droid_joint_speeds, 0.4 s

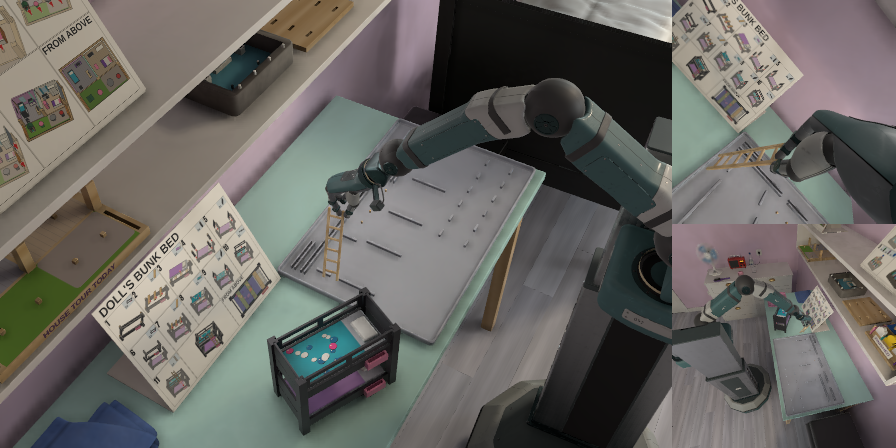R joints 91 49 87 6 -3, 65 -671 237, -3 -2 -100, 3 -100 2, 0, tips 15 38 125, 16 56 126, 6 44 72. Torso joints 757. Base. Camera 1106 -166 1508, -59 -30 -75, -44 90 -1

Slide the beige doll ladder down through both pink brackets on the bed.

[-0.08, -0.53, 0.42, 0.08, -0.44, 1.00, 0.000, 0.000, 0.000, 0.000, 0.000, 0.000, 0.000, 0.000, 0.000, 0.000, 0.000, 0.000, 0.000]
